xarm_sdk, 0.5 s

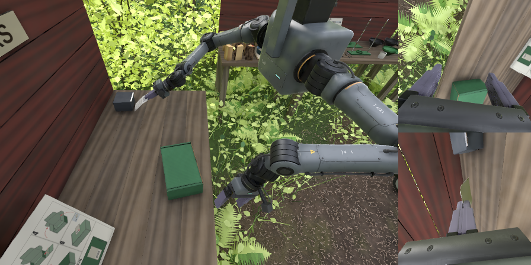R 669 -239 186, 86 -9 -50, -50 6 -86, 0. L 422 460 183, 43 1 -90, 90 1 43, 88. Base. Camera 613 731 855, -18 -68 -72, -97 23 2
right.set_servo_cartesian([669.1, -238.9, 186.3, -120.2, 0.1, -96.2])
right.set_gripper_position(4)
left.set_servo_cartesian([422.4, 459.9, 183.1, 154.7, -0.2, 91.0])
left.set_gripper_position(799)
base.move(0.0, 0.0, 0.0)

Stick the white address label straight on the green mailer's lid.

right.set_servo_cartesian([630.1, -119.5, 184.3, -119.9, 0.1, -93.8])
right.set_gripper_position(22)
left.set_servo_cartesian([422.2, 459.6, 183.3, 154.7, -0.2, 91.0])
base.move(0.0, 0.1, 0.0)
